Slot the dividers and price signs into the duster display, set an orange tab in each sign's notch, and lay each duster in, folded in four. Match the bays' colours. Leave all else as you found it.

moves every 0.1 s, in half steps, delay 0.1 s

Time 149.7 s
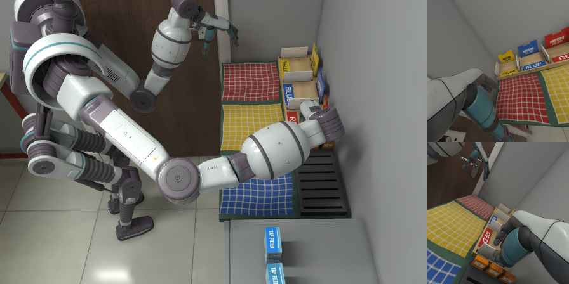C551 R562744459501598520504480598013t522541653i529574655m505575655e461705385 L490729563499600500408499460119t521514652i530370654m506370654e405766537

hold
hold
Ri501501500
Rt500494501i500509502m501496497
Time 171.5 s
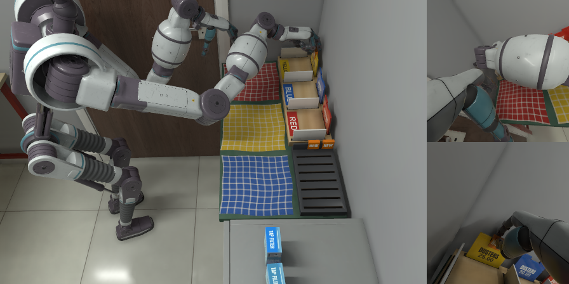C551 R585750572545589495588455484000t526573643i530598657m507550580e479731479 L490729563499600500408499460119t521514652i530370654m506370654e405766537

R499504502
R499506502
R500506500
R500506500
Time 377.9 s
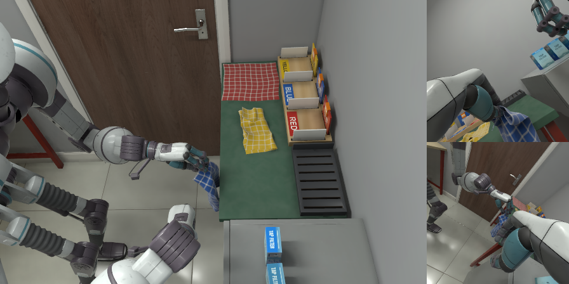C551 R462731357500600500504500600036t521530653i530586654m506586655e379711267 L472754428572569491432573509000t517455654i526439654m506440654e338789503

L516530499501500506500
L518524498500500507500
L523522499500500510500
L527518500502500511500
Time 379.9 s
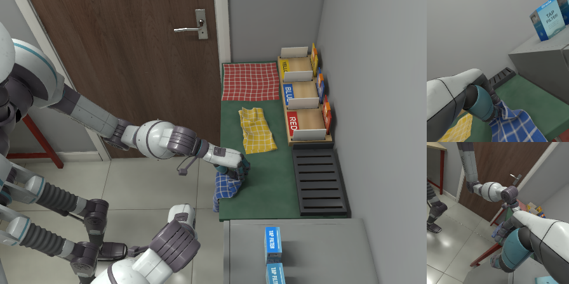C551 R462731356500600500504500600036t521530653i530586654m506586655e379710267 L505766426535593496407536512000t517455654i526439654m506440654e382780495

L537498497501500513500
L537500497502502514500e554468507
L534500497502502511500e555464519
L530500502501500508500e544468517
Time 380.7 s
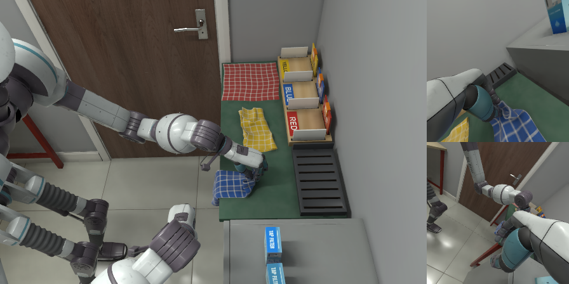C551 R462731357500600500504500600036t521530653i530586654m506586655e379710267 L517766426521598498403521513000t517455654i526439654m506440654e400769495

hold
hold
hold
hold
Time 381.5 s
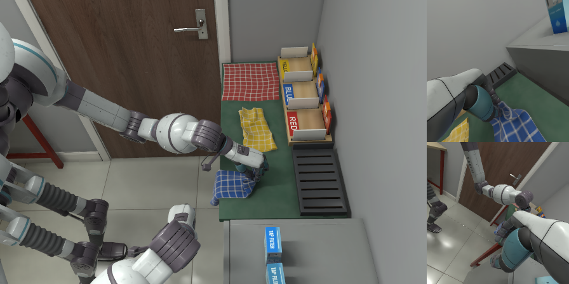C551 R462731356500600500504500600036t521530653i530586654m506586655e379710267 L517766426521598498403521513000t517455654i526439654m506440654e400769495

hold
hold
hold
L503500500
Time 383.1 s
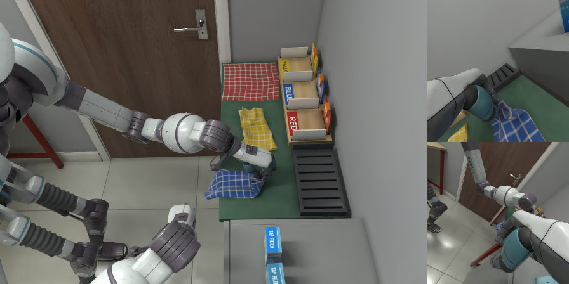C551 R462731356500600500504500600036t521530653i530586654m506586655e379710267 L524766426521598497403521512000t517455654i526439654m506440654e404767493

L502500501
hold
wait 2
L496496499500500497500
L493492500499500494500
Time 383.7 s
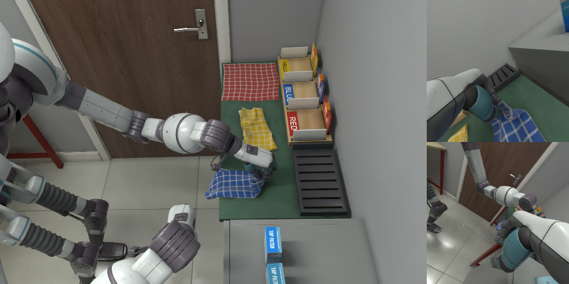C551 R462731356500600500504500600036t521530653i530586654m506586655e379710267 L525766426521598497403521512000t517455654i526439654m506440654e404767493

L489486502498500489500
L484480501498500486500
L479476502497502483500
L477476501497502480500
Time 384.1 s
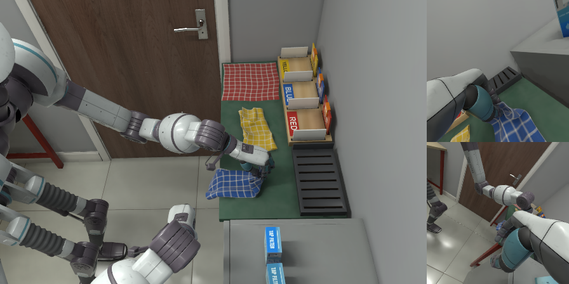C551 R462731356500600500504500600036t521530653i530586654m506586655e379710267 L523763426528596496405528512000t517455654i526439654m506440654e400769494

L476478503498500479500
L473482503498500479500
L472484502498500479500
L472488502497500480500
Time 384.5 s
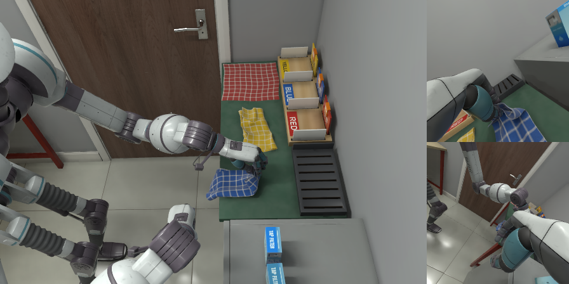C551 R462731356500600500504500600036t521530653i530586654m506586655e379710267 L518758426542591494410542512000t517455654i526439654m506440654e393773498

L470490501495500479500e454522516
L469492502496500478500e451522517
L469494502498500479500e447522512
L469496502498500479500e444522507
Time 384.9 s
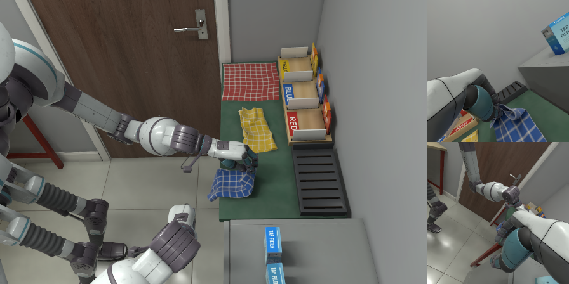C551 R462732356500600500504500600036t521530653i530586654m506586655e379711267 L512755426555583492418556510000t517455654i526439654m506440654e383778501

L469498502496500478500e440522504
L469502502496500478500e438524500
L469504502498500479500e436524496
L467506501498500479500e433524491
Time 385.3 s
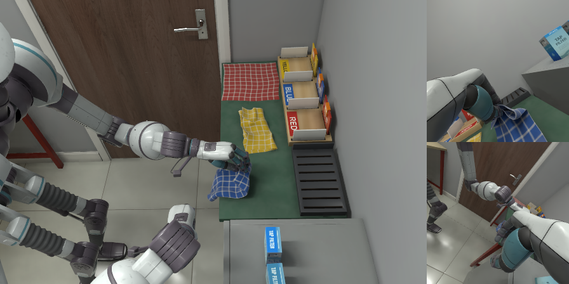C551 R462731356500600500504500600036t521530653i530586654m506586655e379710267 L506754427568573491428568509000t517455654i526439654m506440654e371783502

L469508502496498478500e427522485
L469510502496498478500e425522478
L469510502497500476500
L469514502499500477500
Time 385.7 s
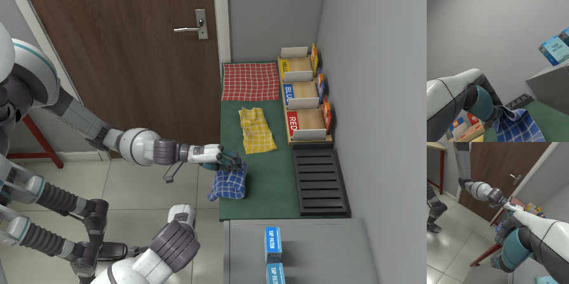C551 R462731356500600500504500600036t521530653i530586654m506586655e379710267 L499755427578561489439579507000t517455654i526439654m506440654e356787500

L470516504498498479500e425518461
L472516502496498478500e427514461
L472518502496500478500e422512447
L472522502498500479500e421510434
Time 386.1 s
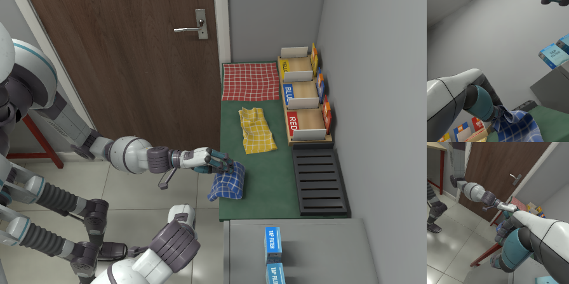C551 R462731356500600500504500600036t521530653i530586654m506586655e379711267 L493757428587547489453588506000t517455654i526439654m506440654e340791493

L476526500497498483500e455502488
L477522498499500484500e495492555
L483514500498500486500e513490571
L489508502498500489500e515492552
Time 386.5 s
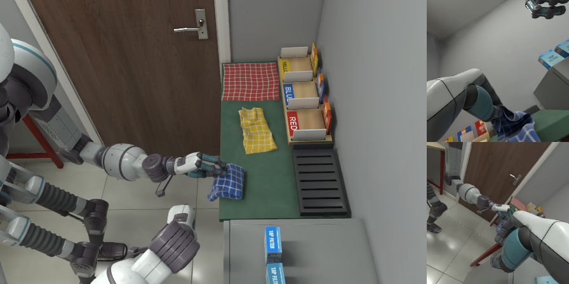C551 R462731356500600500504500600036t521530653i530586654m506586655e379710267 L487761427593535488465593505000t517455654i526439654m506440654e331791492

L494504501
hold
hold
hold
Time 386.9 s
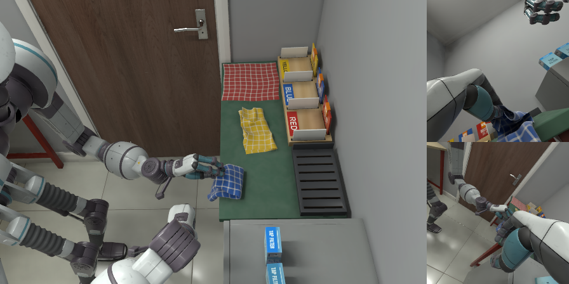C551 R462731356500600500504500600036t521530653i530586654m506586655e379711267 L486762428594531488469595504000t517455654i526439654m506440654e332790499

L498502499
L496504499500502497500
L493508500
L490512500499500494500
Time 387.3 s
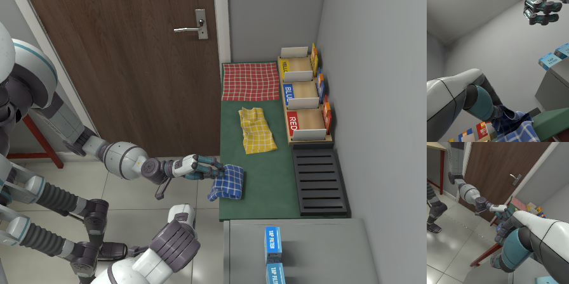C551 R462731356500600500504500600036t521530653i530586654m506586655e379711267 L485762428595530488470595504000t517455654i526439654m506440654e333790500

L487514501499500494500
L486516502499500494500
L486518500499500494500
L486518500499500492500
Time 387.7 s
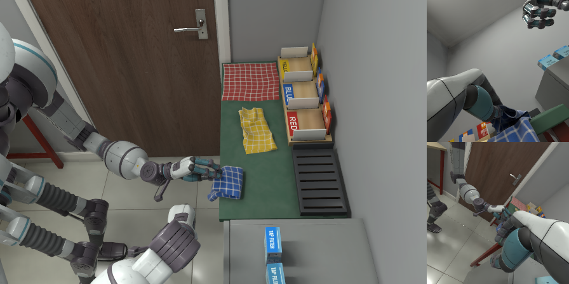C551 R462731356500600500504500600036t521530653i530586654m506586655e379711267 L483765428596527487473596503000t517455654i526439654m506440654e333789505

L487518501499500492500
L489518502499500494500
L488520499501500496500
L488518499499500494500
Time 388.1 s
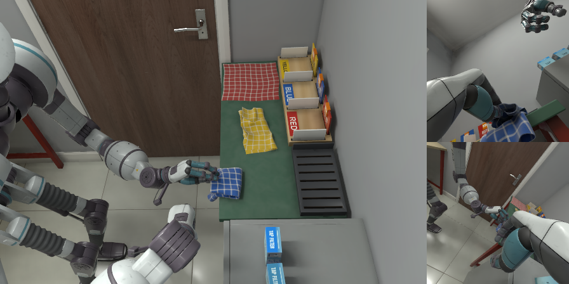C551 R462731356500600500504500600036t521530653i530586654m506586655e379711267 L480769428597522487478598502000t517455654i526439654m506440654e334787510

L490516500
L493516500500500497500
L494514498
L496508499500500497500
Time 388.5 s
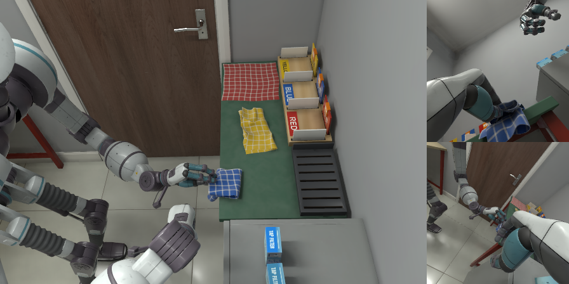C551 R462731356500600500504500600036t521530653i530586654m506586655e379711267 L478772428597519487481598502000t517455654i526439654m506440654e335786513

hold
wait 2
Lt507472490m501506497
Lt505490497i503499500m500490502
L499498502501500498500t504525502i503466505m499460504
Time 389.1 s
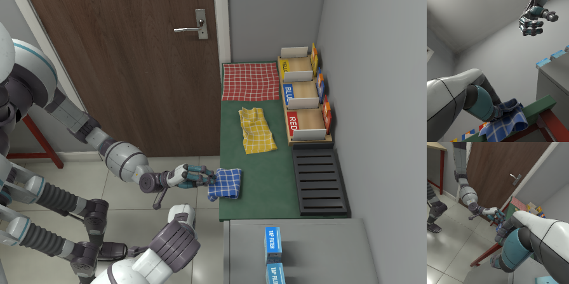C551 R462731356500600500504500600036t521530653i530586654m506586655e379711267 L477773428598518487483598502000t517455654i526439654m506440654e335786513

L499496502t504549500i502447503m499446502
L497496500t502553499i502445499m500450498
L494496501t500533497i501468496
L490496500t500512498i501486497
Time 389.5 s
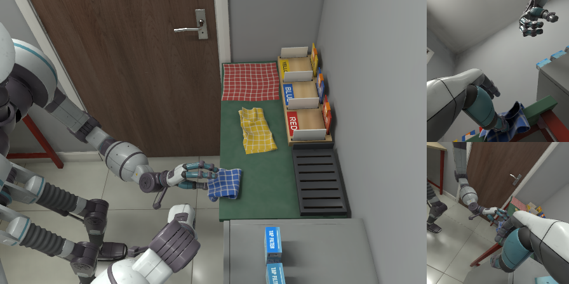C551 R462731357500600500504500600036t521530653i530586654m506586655e379711267 L477773428598517487483599502085t521495655i529391658m505388657e335786514

L486494500e481502496
L480494501e477500498
L477496501e478498504
L473500500e479496509
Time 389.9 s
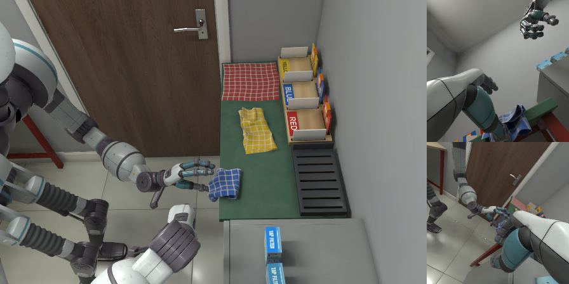C551 R462731356500600500504500600036t521530653i530586654m506586655e379710267 L474771428598517487483599502110t521508653i530377655m506377655e332786513

L470504501e479496509
L473506500e480496508
L476510500e483498507
L478514499e488498506
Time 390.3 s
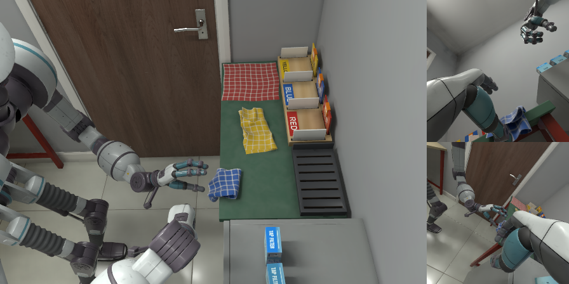C551 R462731357500600500504500600036t521530653i530586654m506586655e379710267 L468772428598517487483599502110t521508653i530377655m506377655e327785515

L484518498e491498506
L488518499e495498504
L491520499e496498502
L494518498e499500502
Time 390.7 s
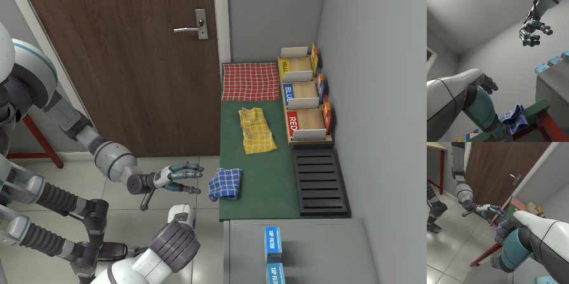C551 R462731356500600500504500600036t521530653i530586654m506586655e379710267 L464775428598517487483599502110t521508653i530377655m506377655e325785516

L497516498e502500501
L500512500e503500500
L503508500e503500500
Le501500498
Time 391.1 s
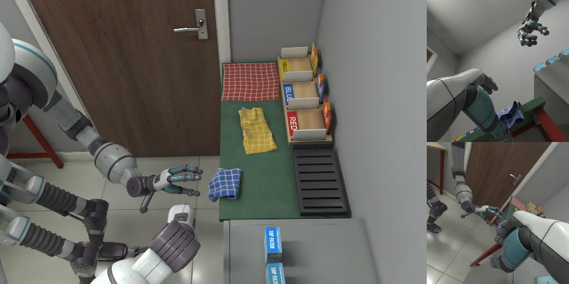C551 R462731356500600500504500600036t521530653i530586654m506586655e379710267 L463779428598517487483599502110t521508653i530377655m506377655e325785517

L500502500
hold
hold
L504500501t500499500i500501500m500501500
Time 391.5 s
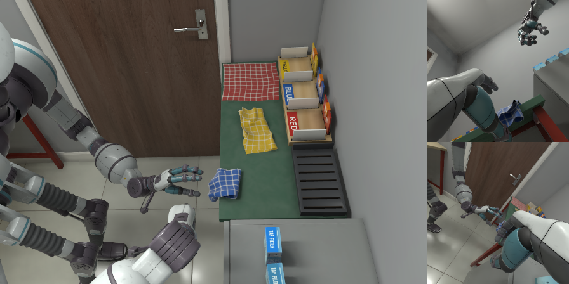C551 R462731356500600500504500600036t521530653i530586654m506586655e379710267 L463779428598517487483599502110t521508653i530377655m506377655e325785516

L510500500t500496500i500504500m500505500
L516500499
L518500498t500496500i500503500
L523500499t500495501i500502500
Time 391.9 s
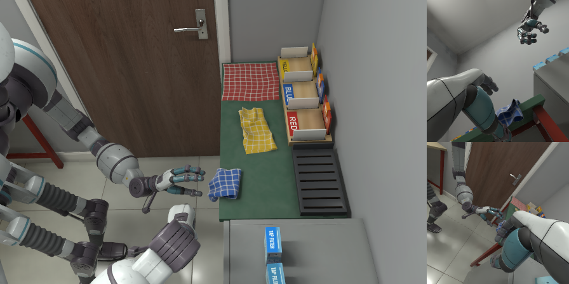C551 R462731356500600500504500600036t521530653i530586654m506586655e379710267 L466780428598517487483599502102t521504654i530381655m506381655e327785516

L526502499t500500499i500499500
L527502500t500499500i500501500m500501500
L527500500t500493501i500505501m500503500
L527500500500500503500t499500500i500499500m500500499
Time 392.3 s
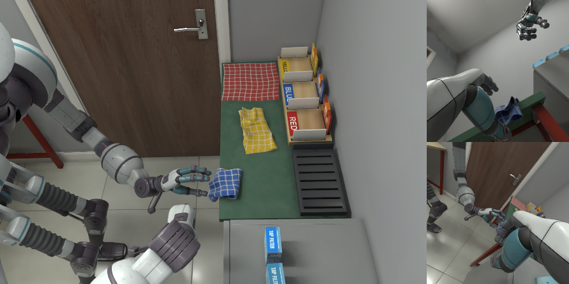C551 R462731356500600500504500600036t521530653i530586654m506586655e379710267 L471780428598517487483599502099t522501653i530382655m506382655e331785515

L526502499t500502499i500499499m500499500
L527500497i500498499
L527500497
L527502500t500501500
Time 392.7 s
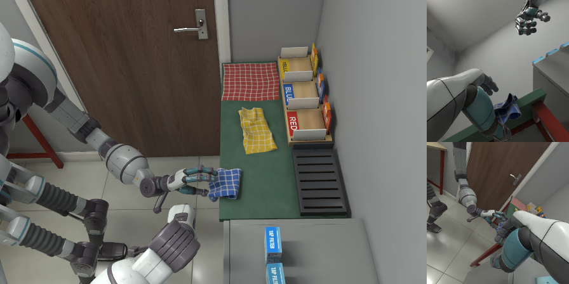C551 R462731356500600500504500600036t521530653i530586654m506586655e379710267 L477780427598518487482598502099t521502653i530382655m506382654e335786513

L527502500
L523500499
L518502498
L516500499
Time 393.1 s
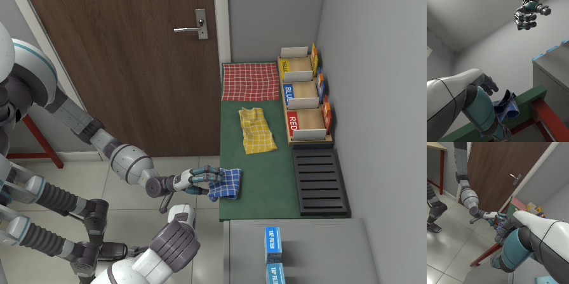C551 R462731356500600500504500600036t521530653i530586654m506586655e379710267 L483780427598518487482598502100t521502653i530382655m506382655e340786512

L513498499
hold
hold
hold
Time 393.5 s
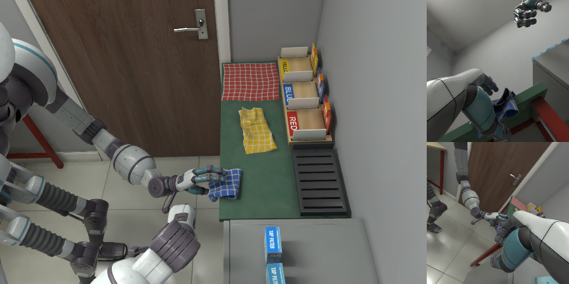C551 R462731356500600500504500600036t521530653i530586654m506586655e379710267 L485780427598518487482598502100t521502653i530382655m506382655e342786511

hold
L498502499t500498500i500502500m500502500
L498502499498498499500t500494500i500505500m500505500
Lt500491500i500508500m500508500
Lt500489500i500510500m500510500
Lt500489500i500511500m500511500
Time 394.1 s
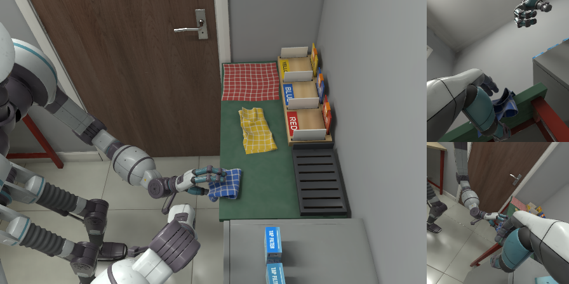C551 R462731356500600500504500600036t521530653i530586654m506586655e379710267 L484780427598517488483598502090t521497653i530387655m506386655e342786510

Lt500489500i500511500m500511500
Lt500490500i500511500m500511500
Lt500499500i500501500m500501500
Lt500492499i500505499m500503499
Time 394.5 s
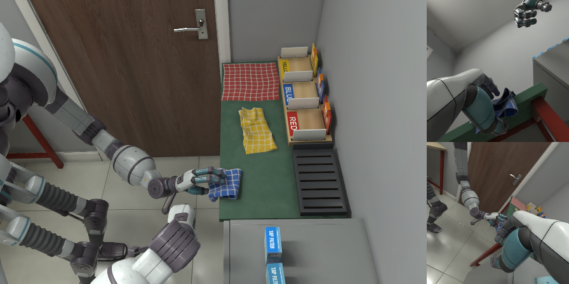C551 R462731356500600500504500600036t521530653i530586654m506586655e379710267 L484780427598517488483598502063t521484653i530401655m506400655e342786510

Lt500501500i500502500m500503500
Lt500497500i500504500m500505500
L499498502t500496500i500502500m500501500
L497498500t501485498i500508499m500503499
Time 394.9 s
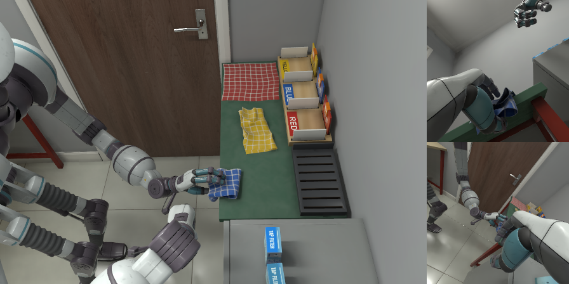C551 R462731356500600500504500600036t521530653i530586654m506586655e379710267 L484780427598517488483598502056t521481653i530405654m506404654e342786510

L493498500t500499500i500501500m500501500
L490498500t500497500i500503500m500503500e488502499
L487496501t500505501i500496501m500500501e487502501
L486498500e488500504
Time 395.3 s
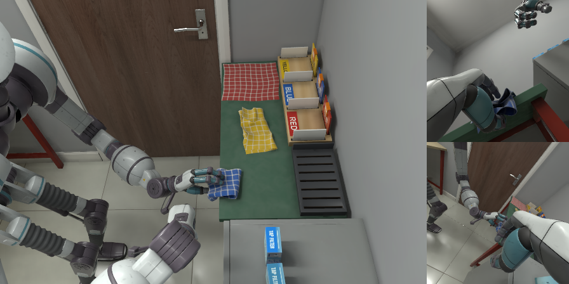C551 R462731356500600500504500600036t521530653i530586654m506586655e379710267 L483780427598517488483598502048t522475653i530408654m506406654e340787511

L487498501e489498505
L492500501t500501500e493500503
Le496500502
hold
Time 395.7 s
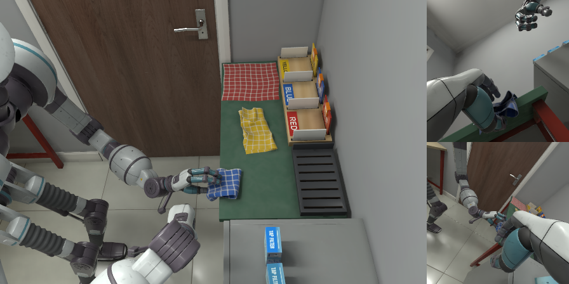C551 R462731356500600500504500600036t521530653i530586654m506586655e379710267 L481780427598517488483598502052t522478653i530406655m506406655e338787511

hold
hold
L497500500501502498500t500497500i500503500m500503500
L494500501t500495500i500506500m500506500
L493498500t500495500
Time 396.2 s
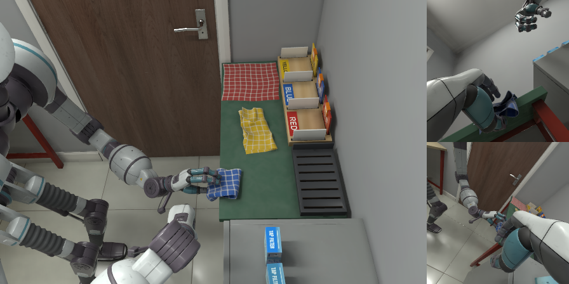C551 R462731356500600500504500600036t521530653i530586654m506586655e379710267 L480780427598517487483599502049t522477653i530407655m506408655e338786512

L493498500t500495500i500506500m500506500
L496498499t500496500i500506500m500506500
L497498500t500496500i500506500m500506500
L497496500t500496500i500506500m500506500
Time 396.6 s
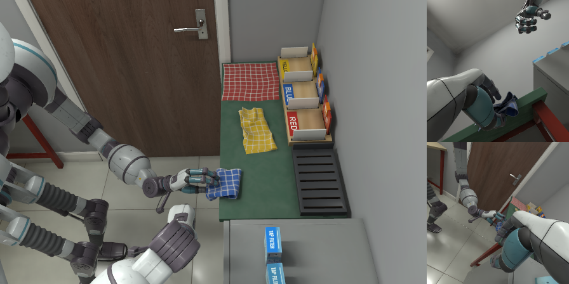C551 R462731356500600500504500600036t521530653i530586654m506586655e379710267 L479779427598517487483599502035t522471653i530415655m506415655e337786512

L497496500t499496500i500506500m500506500
L500496500t499495500i500506500m500506500
L500496500t500495500i500506500m500506500
L500496500t500495500i500506500m500506500
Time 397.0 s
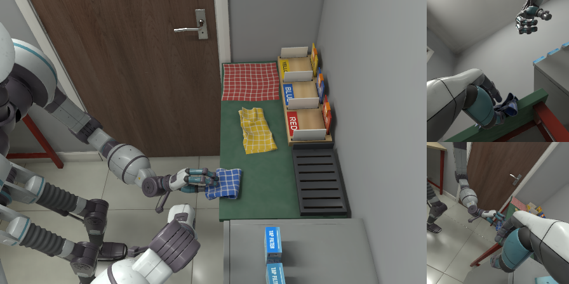C551 R462731356500600500504500600036t521530653i530586654m506586655e379710267 L479778427598517487483599502023t521466653i530423655m506423655e337786513

L497496500t500495500i500506500m500506500
Lt500495500i500507500m500506500
L500498500t500495500i500507500m500506500
Lt500494500i500507500m500506500
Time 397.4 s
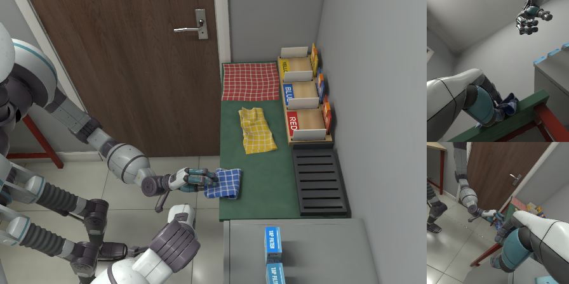C551 R462731356500600500504500600036t521530653i530586654m506586655e379710267 L478778427598517487483599502010t521460653i530430655m506430655e337786513

L500496500t500494500i500507499m500506499
Lt500494500i500507499m500506500
L500498500t500493499m500506499
Lt500492498i500507498m500504498
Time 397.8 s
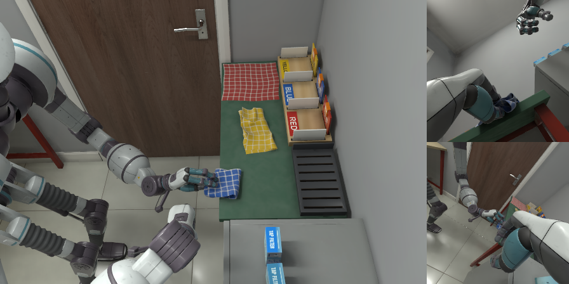C551 R462731356500600500504500600036t521530653i530586654m506586655e379710267 L478777427598517487483599502002t521457654i530435656m506435656e337786513

Lt501481494i499513495m500507496
Lt503472491i499518493m501510495
Lt503471489i499519492m501511494
hold
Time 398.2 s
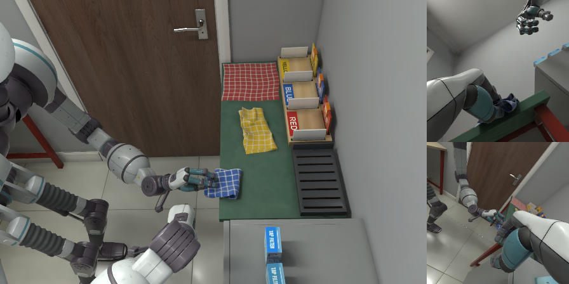C551 R462731356500600500504500600036t521530653i530586654m506586655e379710267 L478777427598517487483599502000t522456654i532437655m505435656e337786513

hold
Li492514494
L500500500
hold
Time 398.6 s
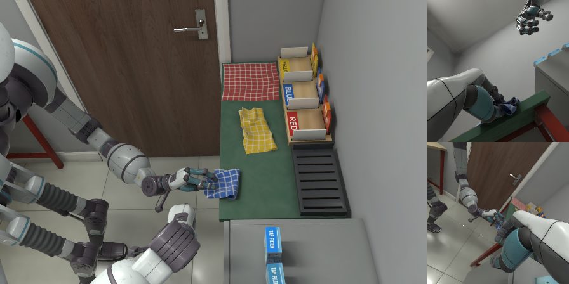C551 R462731356500600500504500600036t521530653i530586654m506586655e379710267 L478777427598517487483599502000t522455654i535439655m505438654e337786513

Li494516493
Lt503473490
hold
Li500519492
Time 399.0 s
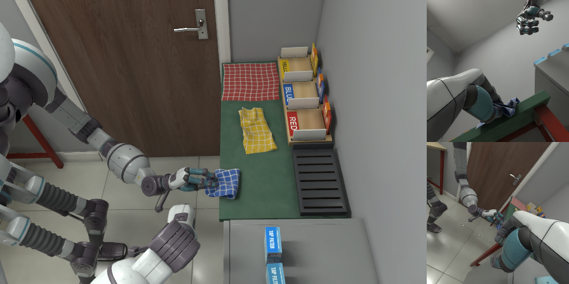C551 R462731356500600500504500600036t521530653i530586654m506586655e379710267 L478777427598517487483599502000t518455653i528437655m505438654e337786513

hold
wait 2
Lm502509496
L500496500
L502490501500500503500
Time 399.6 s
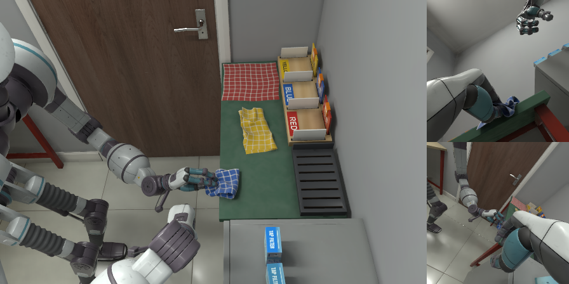C551 R462731356500600500504500600036t521530653i530586654m506586655e379710267 L478777427598517487483599502000t517455653i526436655m505438654e337786513

L503482500501500506500
L506474499501500506500
L509466501501500506500
L512460504500500507500e486508475
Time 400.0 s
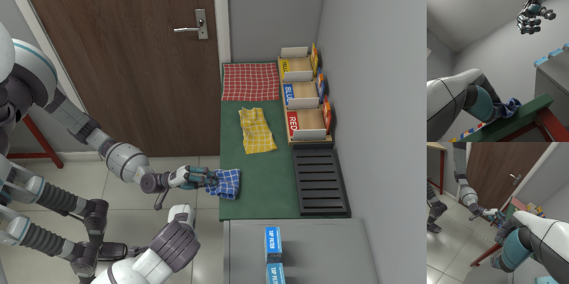C551 R462731356500600500504500600036t521530653i530586654m506586655e379710267 L479773427597520487481598503000t518455653i526436655m506437655e335786512

L515458503500498507500
L518458503501498508500
L521458505501500508500
L523460506501500508500
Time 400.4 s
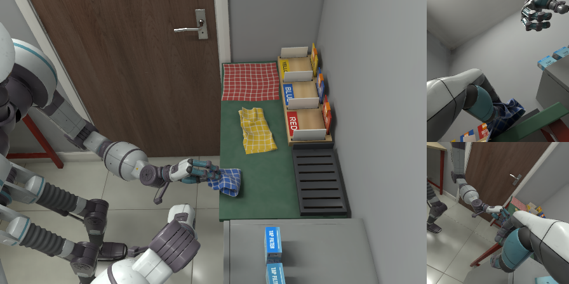C551 R462731356500600500504500600036t521530653i530586654m506586655e379710267 L482765428596525488475597503000t518455654i526436655m506437655e333789505

L523462506501500508500e498510457
L523460506501500508500e508506469
L522462511501500508500e518504481
L522464513500498507500e529500501
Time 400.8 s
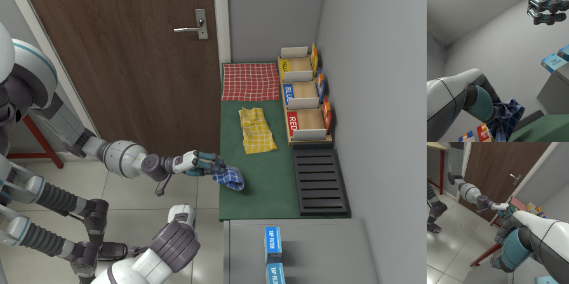C551 R462731356500600500504500600036t521530653i530586654m506586655e379710267 L487757429594532488469595504000t518455654i526436655m506437654e333790496

L523468516500498507500e539494525
L523470519501500508500
L524474522501500508500
L525476527501498506500
